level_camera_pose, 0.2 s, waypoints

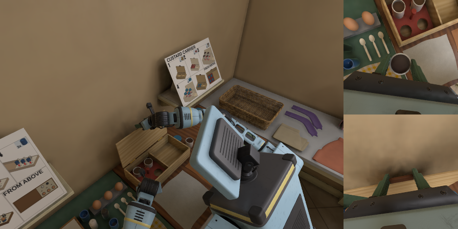R -172 841 913, -61 60 52, 65 0 76, 60. L -112 991 568, -10 90 42, 97 0 24, 52. Base. Camera 1141, 0 65 76, 100 0 0
R457710478439560552565500576060 L472748392490590542597500524052 B500500500

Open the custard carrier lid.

R457711478440560552565499576057 L472748392490590542597500524047
